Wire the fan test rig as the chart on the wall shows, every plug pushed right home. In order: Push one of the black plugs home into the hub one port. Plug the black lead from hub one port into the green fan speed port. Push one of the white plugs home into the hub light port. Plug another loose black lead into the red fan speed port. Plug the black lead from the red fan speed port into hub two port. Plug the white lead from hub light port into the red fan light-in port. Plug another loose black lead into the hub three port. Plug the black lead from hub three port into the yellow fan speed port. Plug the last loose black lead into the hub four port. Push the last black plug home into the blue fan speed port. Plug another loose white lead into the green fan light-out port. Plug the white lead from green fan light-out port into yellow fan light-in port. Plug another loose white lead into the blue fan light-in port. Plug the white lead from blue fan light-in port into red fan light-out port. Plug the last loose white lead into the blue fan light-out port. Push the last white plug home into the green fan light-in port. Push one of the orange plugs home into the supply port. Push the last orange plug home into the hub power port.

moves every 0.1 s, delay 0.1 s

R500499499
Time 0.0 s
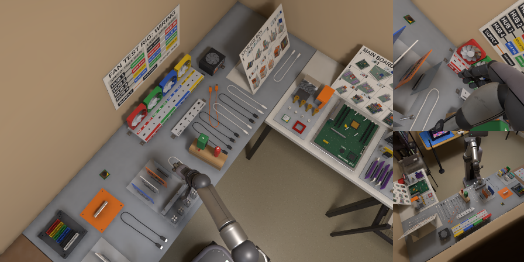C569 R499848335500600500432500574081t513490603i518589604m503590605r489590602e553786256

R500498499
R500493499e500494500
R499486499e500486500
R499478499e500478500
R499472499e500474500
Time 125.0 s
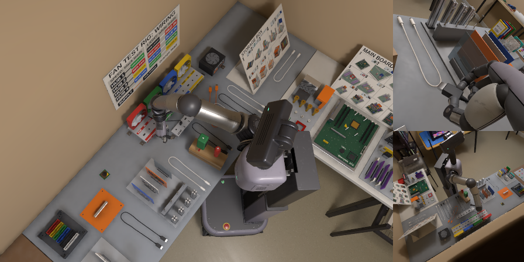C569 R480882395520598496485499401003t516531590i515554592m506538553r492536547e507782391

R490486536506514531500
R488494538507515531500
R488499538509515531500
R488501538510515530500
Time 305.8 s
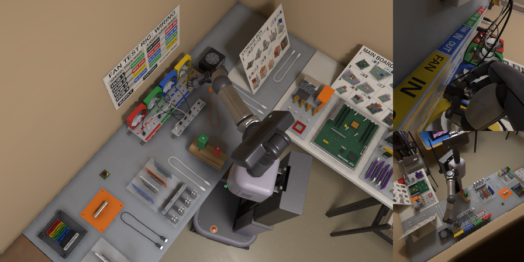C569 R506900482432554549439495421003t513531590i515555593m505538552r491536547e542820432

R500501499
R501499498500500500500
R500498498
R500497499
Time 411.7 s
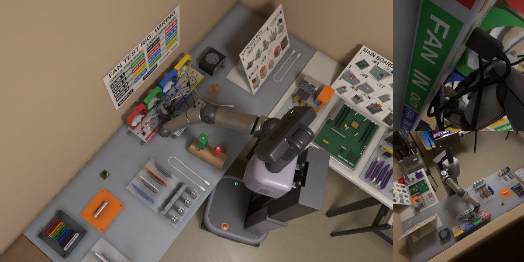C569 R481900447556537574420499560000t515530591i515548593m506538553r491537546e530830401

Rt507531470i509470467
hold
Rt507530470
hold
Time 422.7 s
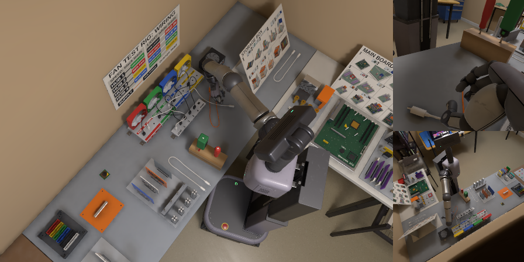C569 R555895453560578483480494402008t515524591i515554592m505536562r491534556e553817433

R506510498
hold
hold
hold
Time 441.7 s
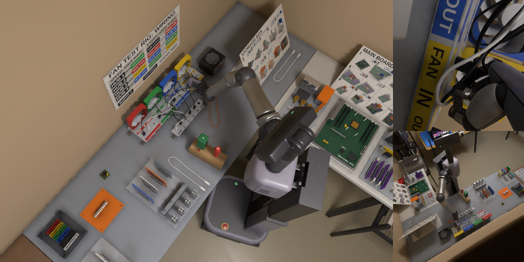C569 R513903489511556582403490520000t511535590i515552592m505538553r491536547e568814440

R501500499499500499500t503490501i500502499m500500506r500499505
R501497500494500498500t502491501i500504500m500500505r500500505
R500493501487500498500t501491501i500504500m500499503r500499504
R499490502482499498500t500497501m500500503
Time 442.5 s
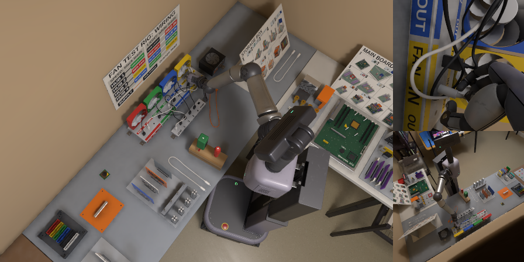C569 R513900489512574567402497521010t515524591i515555592m505537562r491533556e574808442

Re504496501
hold
Rt499503500i500496500
Ri500495500
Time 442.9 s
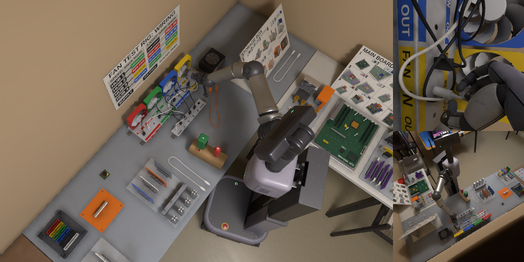C569 R512899489511582556402500520008t515525591i515554592m505537562r491533556e575805442

Rt500503500
Rt500502500i500495500
Rt500502500i500497500
Rt500503500
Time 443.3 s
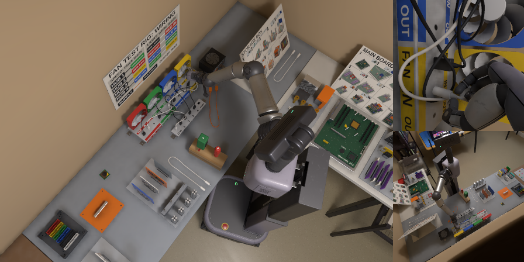C569 R512899489511582556402500520003t514528591i515550592m506537562r491533556e575805442

Rt500503500i500499500
Rt500501499i500497499m500500499r500500499
R500500499t500502500i500499500m499500500r500501500
R500502499500500501500t500502499i500497499
R501505499501500502500t501505497i501495497m500500498r500500498
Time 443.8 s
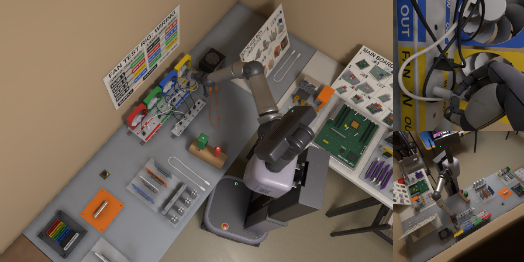C569 R512899489511582556402500520000t514531590i515547592m505537562r491534555e575805442

R501507499t501506496i501493496m500500497
R502509499500500502500t501506497i501494497
R502511499500500502500t501507497i501493497m500500497r500500498
R503513500500500502500r500500498
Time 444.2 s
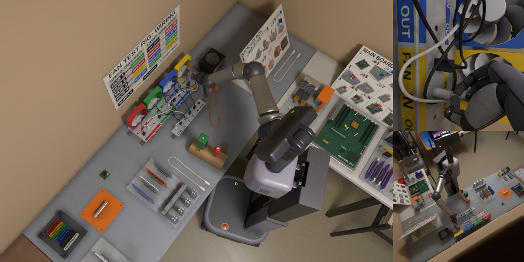C569 R512899489509581557402497520000t514531589i516546591m505537560r491534553e576807443

Rm500500497r500500498
Rr500500498
R502510499499500496500t501504499i501496499m500499500r501500500
R501505500498500494500t501499500i500501500m500499503r500500503
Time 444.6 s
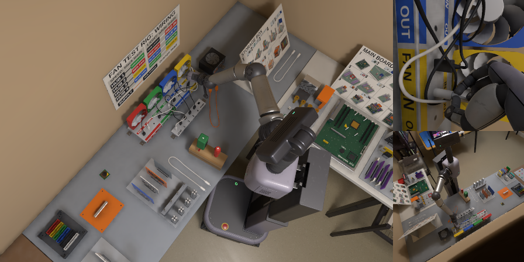C569 R512900489507581558402494520000t514532589i516546590m505537556r491534551e577809443

R501501500t500495501i499505501m500500505r500500505
R501498500499500496500t500494502i499506502
R501496500t501494503i499507503m500501504r500500503
Rt501497501i499506503r500500501
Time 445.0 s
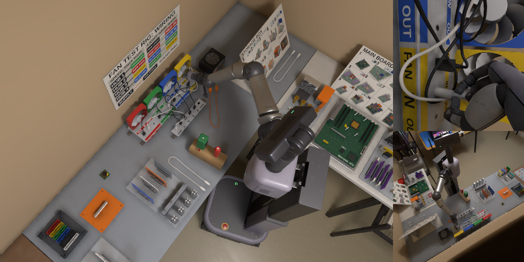C569 R512900489511582556402499520001t514529589i516549590m505536560r492534555e575806442

R500497499t500499500i500502501m500500503
Ri500499500
Rm500500502
Rt500501500
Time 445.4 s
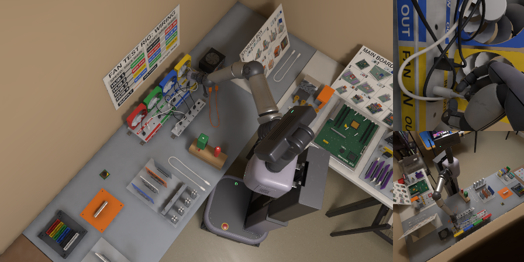C569 R512899489512582557402500520007t515526590i515553592m505536563r492534556e575805442

R499494496
R498484490500499500500
R498468486499494500500
R498451484498487500500m500500499
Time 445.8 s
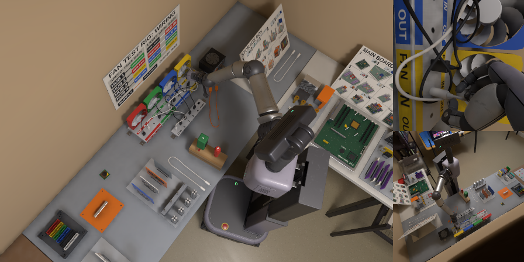C569 R512896488511582557402500520005t515527590i515553592m505537564r492534556e575804442

R500437486496479500500
R501428491494471500500
R503423496493466500500m500500499
R504420500493463499500e522458484
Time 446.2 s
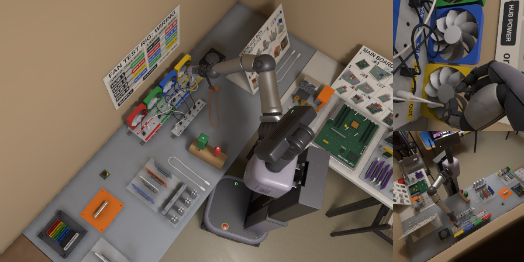C569 R511876484497584554400500494005t515527590i515553592m505537563r492534556e583790440

R504421501494462498500e512466484
R503424501494463497500e503476487
R502432500495467497500
R502443500496473496500
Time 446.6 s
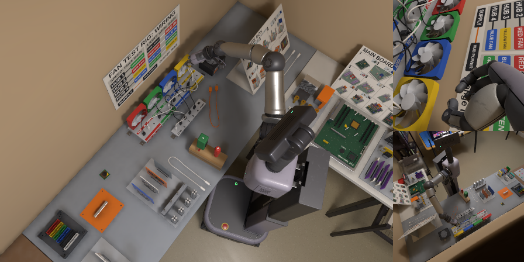C569 R511851484477588542411499454005t515527590i515553592m505537562r492534556e589777435

R502459500497481497500
R501477499498489498500
hold
R500497499
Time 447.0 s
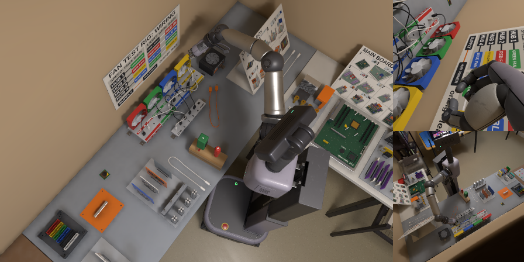C569 R511838484472590533423500436005t515527590i515553592m505537562r492534556e587776434

hold
hold
B499500499
B493496491
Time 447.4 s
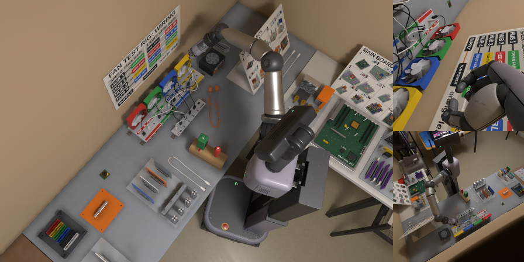C569 R511838484472590533424500436005t515527590i515553592m505537562r492534556e587776434

B482489477
B469482461
B458477448
B450474440
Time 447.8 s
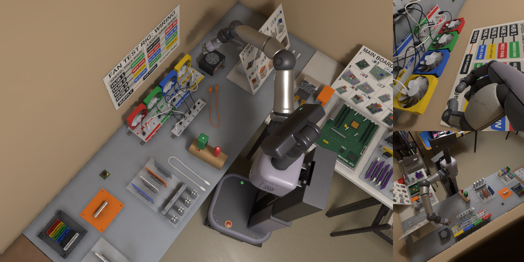C569 R534838493475590535418500442005t515527590i515553592m505537562r492534556e602776436

B447473436
B449474438
B455477444
B464481454
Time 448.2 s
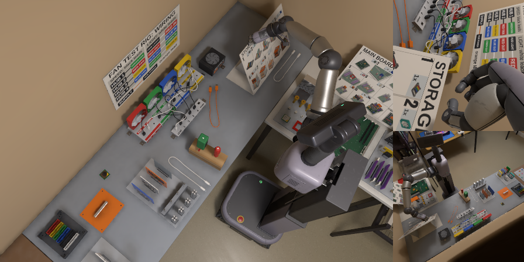C569 R591838506481590539409499458005t515527590i515553592m505537562r492534556e645776437

B476487468
B489494485
hold
hold
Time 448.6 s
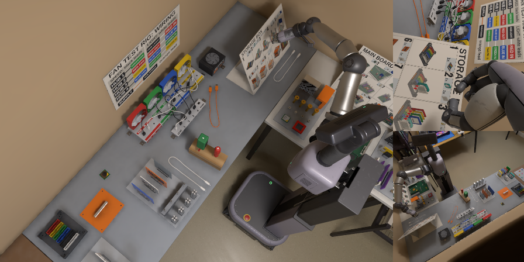C569 R616837507484590541406499466005t515527590i515553592m505537562r492534556e668776434

hold
hold
hold
hold
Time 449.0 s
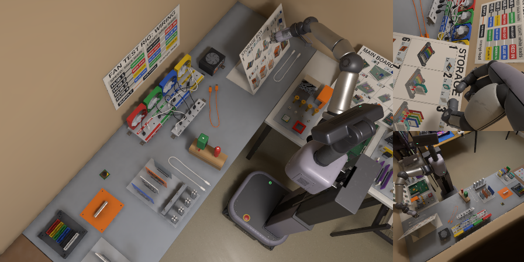C569 R614838508485590540406500466005t515527590i515553592m505537562r492534556e668776435

hold
hold
hold
hold
R496501488500499500500
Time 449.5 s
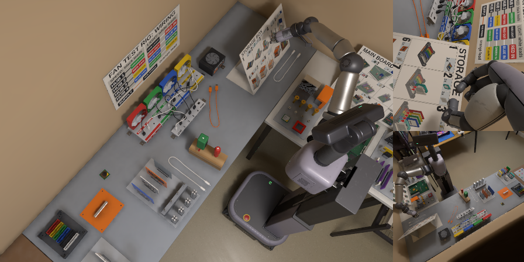C569 R614838508485590540406500466005t515527590i515553592m505537562r492534556e668776435

R490503475500498500500
R483505459500497500500
R478506446499496500500t500499500
R474508436499495499500
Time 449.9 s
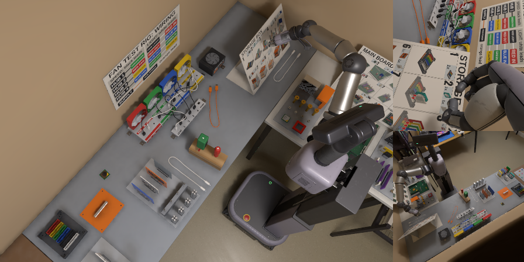C569 R611839502484590540407500464005t515527590i515553592m505537562r492534556e669773432

R471510430499494499500e501477480
R470511426499493499500e491474478
R470511425499493499500i500501500e484474478
R470511425499493499500e481477479
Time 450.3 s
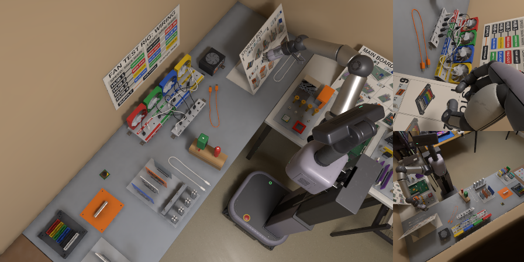C569 R601842480482591538409500458006t515526591i515553592m505537562r492534556e670765426

R470511425498494500500e484482483
R470511425498494500500
R470511425498494499500t500499500
R470511425499493499500
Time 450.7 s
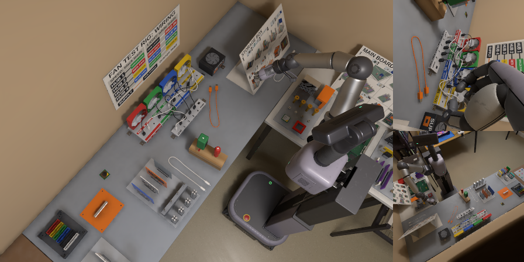C569 R590846455480591536412500452007t515526590i515553592m505537562r492534556e664759420

R470512425499493499500
R470511425499493500500
R470511426499493500500
R469511426499493500500
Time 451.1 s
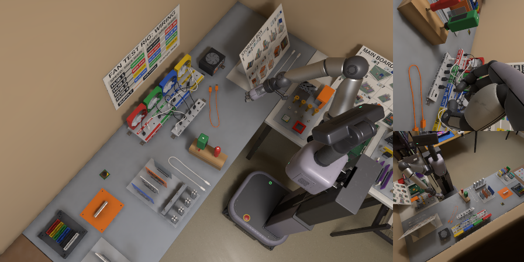C569 R578850431479592533416500445007t515525590i515554592m505537562r492534556e659758420

R469511426499494500500
R469511425498494500500e453512506
R469511425498494500500i500501499e447514501
R469511425498493499500e443514495
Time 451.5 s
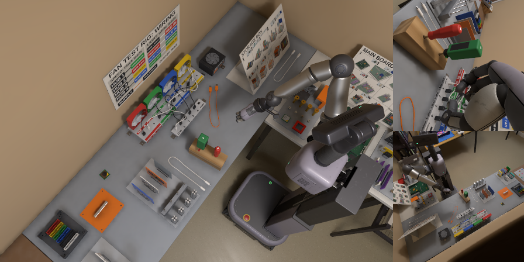C569 R567854407477592531420501439007t515525590i515554592m505537562r492534556e645760422

R469510425499493499500
R469510425499493500500
R468511424499493500500t500499500
R468512424498494500500e443515462
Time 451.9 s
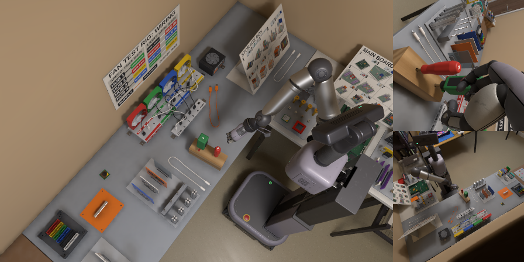C569 R556858383476593528425501433008t515525590i515554591m505537562r492534556e626764419

R469515425498494500500e447518457
R470525430498493500500e448528461
R472537438499493500500e449540465
R476552451499493499500e452554476
